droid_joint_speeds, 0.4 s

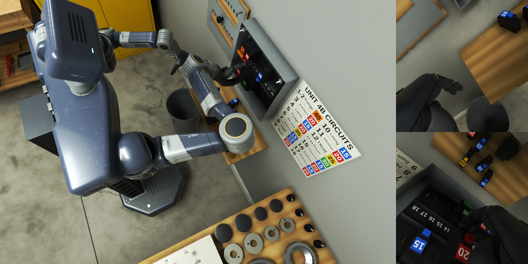R joints 12 107 -97 100 52 -82 -84, 573 -16 1260, 100 -3 1, 1 0 -100, 68, tips 15 5 124, 23 88 125, 6 88 125, -10 42 57, -22 41 52. L joints 73 59 -89 113 48 -81 34, 431 259 1027, -21 0 -98, -98 3 21, 96, tips 15 12 123, 23 -104 125, 6 -106 125, -10 -40 66, -22 -39 59. Torso joints 716. Base. Camera 141 -443 1989, 20 34 -92, 90 -44 3

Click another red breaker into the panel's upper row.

[-0.02, 0.00, 0.00, -0.06, 0.04, -0.01, -0.06, 0.45, 0.002, 0.009, -0.009, 0.000, -0.006, -0.003, 0.000, -0.005, -0.002, 0.000, 0.002, -0.002, 0.002, 0.000, -0.003, 0.00, 0.00, 0.00, 0.00, 0.00, 0.00, 0.00, 0.00, 0.000, 0.000, 0.000, 0.000, 0.000, 0.000, 0.000, 0.000, 0.000, 0.000, 0.000, 0.000, 0.000, 0.000, 0.000, 0.000, 0.000, 0.000, 0.000]
